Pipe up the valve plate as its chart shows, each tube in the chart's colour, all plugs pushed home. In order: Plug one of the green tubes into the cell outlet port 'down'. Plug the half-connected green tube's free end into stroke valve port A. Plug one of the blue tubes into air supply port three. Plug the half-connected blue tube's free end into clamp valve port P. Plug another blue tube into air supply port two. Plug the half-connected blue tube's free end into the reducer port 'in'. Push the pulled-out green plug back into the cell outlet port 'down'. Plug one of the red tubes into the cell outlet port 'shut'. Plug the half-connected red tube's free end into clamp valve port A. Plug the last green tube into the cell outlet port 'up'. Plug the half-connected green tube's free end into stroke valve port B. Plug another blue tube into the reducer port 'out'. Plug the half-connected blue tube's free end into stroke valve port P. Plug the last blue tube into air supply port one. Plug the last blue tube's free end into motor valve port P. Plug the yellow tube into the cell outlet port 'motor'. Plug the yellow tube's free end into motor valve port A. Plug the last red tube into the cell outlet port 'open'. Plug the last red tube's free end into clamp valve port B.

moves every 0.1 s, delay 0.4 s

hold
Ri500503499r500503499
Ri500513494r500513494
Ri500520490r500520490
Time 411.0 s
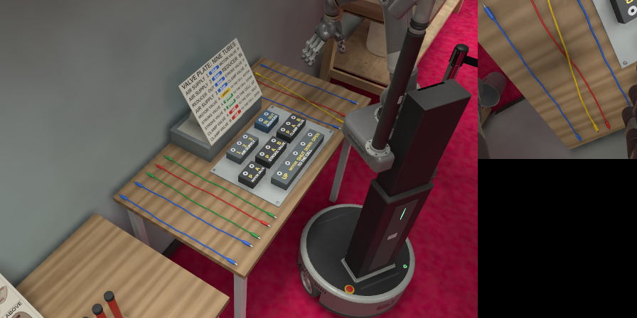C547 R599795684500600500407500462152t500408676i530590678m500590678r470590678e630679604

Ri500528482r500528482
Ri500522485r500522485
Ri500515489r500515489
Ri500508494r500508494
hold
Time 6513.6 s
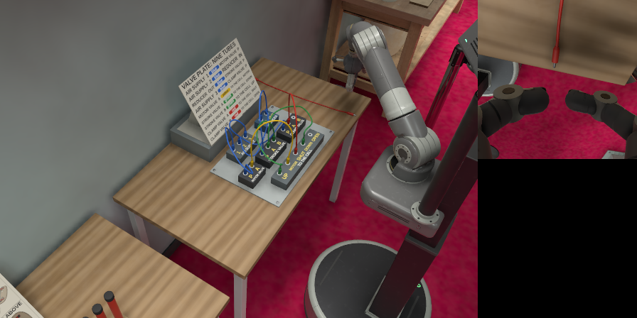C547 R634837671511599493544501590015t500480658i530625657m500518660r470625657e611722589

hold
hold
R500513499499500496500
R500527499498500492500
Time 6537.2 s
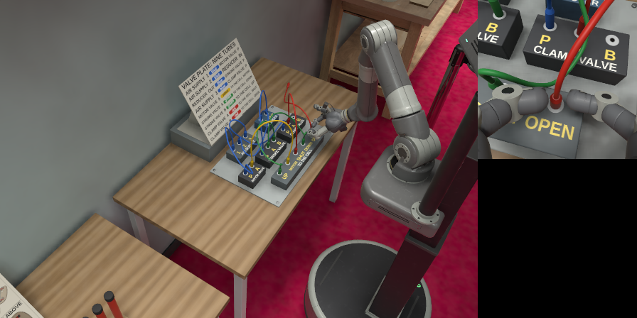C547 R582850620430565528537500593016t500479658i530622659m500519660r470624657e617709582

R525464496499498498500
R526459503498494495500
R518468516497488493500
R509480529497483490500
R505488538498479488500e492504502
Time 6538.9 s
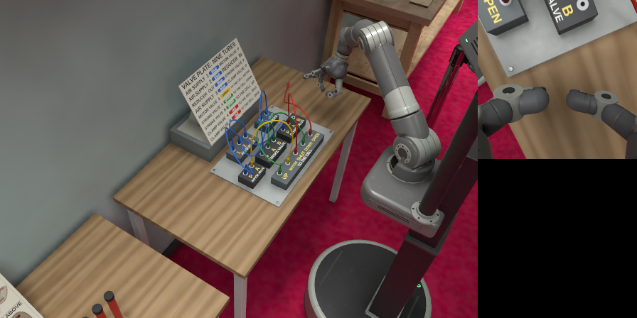C547 R600829661479597485442500582016t500480658i530622659m500519660r470624657e615714585

R504512535513476492500e491515505
R504518530513478494500e495511505
R504525522511481496500e497508503
R503526513509486498500e497506502
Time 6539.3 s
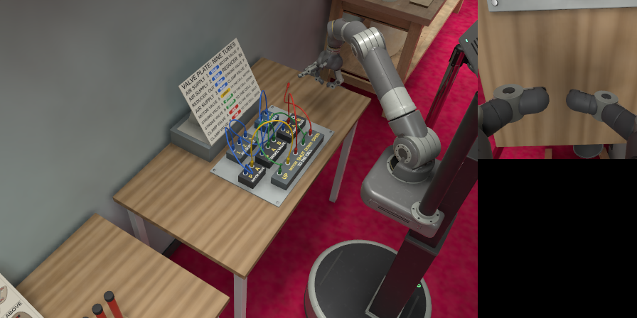C547 R603830676498600496416500555016t500480658i530622659m500519660r470624657e611722589

R501524505506492499500
R500516500503497500500
R500507499
hold
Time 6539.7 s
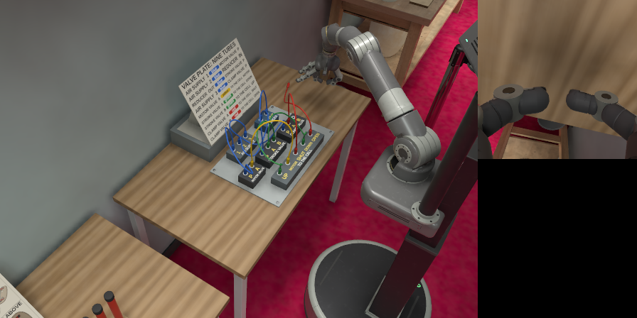C547 R604840687504599511404500528016t500480658i530622659m500519660r470624657e610727591

hold
B501500500
B508500500
B520500500
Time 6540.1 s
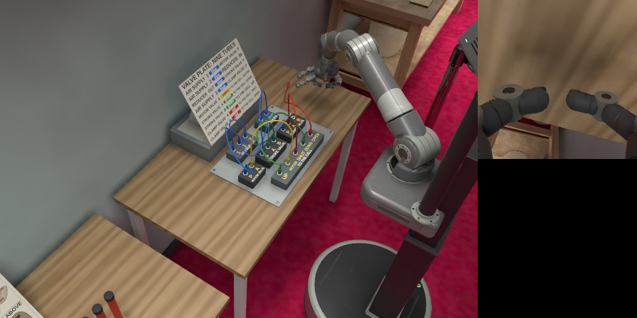C547 R604844687504599513403500526016t500480658i530622659m500519660r470624657e609728592

B534500501
B546500503
B554500503
B558500502
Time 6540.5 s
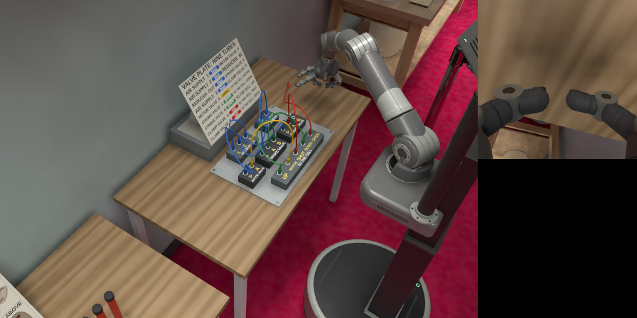C547 R603844690503599514404499527016t500480658i530622659m500519660r470624657e606728594

B558500501
B554500501
B546501500
B535501500
